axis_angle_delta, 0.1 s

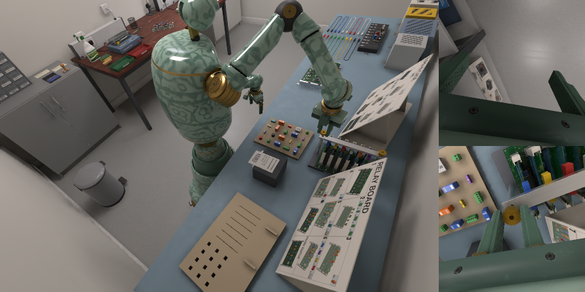R 384 -456 987, 1 0 -100, 36 -93 1, 24. L 398 105 706, 0 0 -100, 0 100 0, 110. Base. Camera -166 -869 1697, 16 62 -77, 89 -42 -15

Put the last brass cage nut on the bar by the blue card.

right position: 0.0 0.0 -0.4; gripper: 0.0
base: 0.0 0.0 0.0
